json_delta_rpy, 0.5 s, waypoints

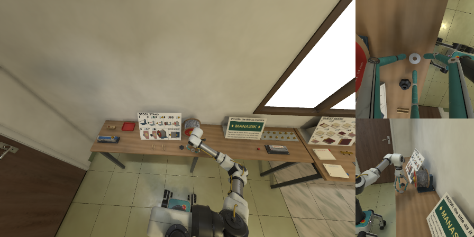R 548 -75 817, 0 0 -100, -96 26 0, 57, tips 0 -35 200, 31 18 199, -30 17 200. Base. Camera 68 4 1905, 60 9 -79, 14 -99 0

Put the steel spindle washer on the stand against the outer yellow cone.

{"arm": {"position": {"x": -0.3, "y": -0.3, "z": -24.3}, "rotation": {"roll": 0.0, "pitch": -0.1, "yaw": 0.0}, "thumb": {"thumb_x": 0.0, "thumb_y": -0.2, "thumb_z": 0.0}, "index": {"index_x": 0.2, "index_y": 0.2, "index_z": 0.0}, "middle": {"middle_x": -0.3, "middle_y": 0.2, "middle_z": 0.1}}}
